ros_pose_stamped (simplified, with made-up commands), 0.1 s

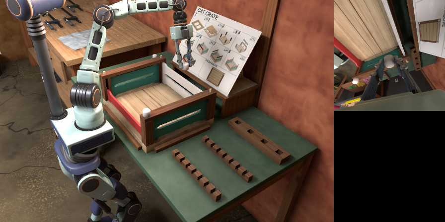R 527 -74 321, -6 -33 -94, 98 -18 0, 34. Base. Camera -309 -1140 1001, 46 67 -58, 83 -56 0
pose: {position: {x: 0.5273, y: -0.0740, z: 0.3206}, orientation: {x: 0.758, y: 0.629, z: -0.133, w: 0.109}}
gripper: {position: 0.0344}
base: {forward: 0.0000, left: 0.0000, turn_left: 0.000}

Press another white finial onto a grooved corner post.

pose: {position: {x: 0.5536, y: -0.1303, z: 0.3176}, orientation: {x: 0.733, y: 0.658, z: -0.125, w: 0.117}}
gripper: {position: 0.0002}
